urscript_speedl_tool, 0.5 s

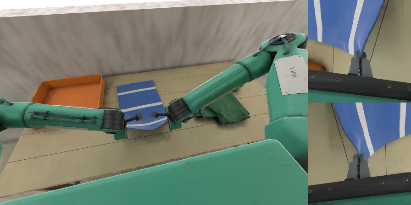R 81 565 310, -7 95 30, -19 -31 93, 3. L -154 564 262, -6 95 30, 19 30 -93, 3. Base. Head -12 52. Camera 660, 0 79 61, 100 0 0

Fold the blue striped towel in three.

speedl(in_tool([-0.004, -0.036, -0.011, 0.04, -0.01, 0.00]), a=5) # right
rq_move(253) # right
speedl(in_tool([-0.006, 0.039, -0.011, -0.03, -0.01, 0.00]), a=5) # left
rq_move(252) # left
set_base([0.000, 0.000, 0.000])
set_head([0.00, 0.00])
